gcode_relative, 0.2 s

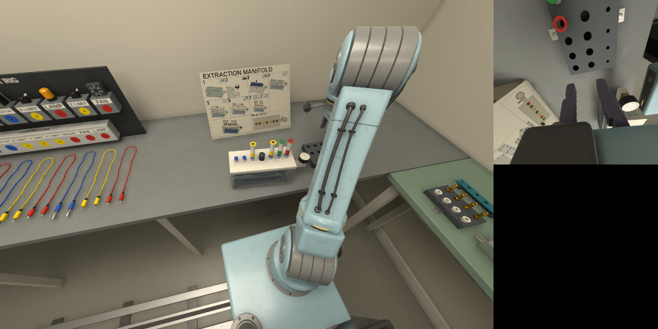R 470 -285 150, -1 0 -100, -100 7 1, 29. Base. Head -15 52. Camera 13 165 608, 60 -16 -79, -26 -97 0

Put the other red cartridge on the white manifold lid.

G91 G1 X6.8 Y-38.1 Z-22.3 A0.1 B-0.3 C0.7 S28.7
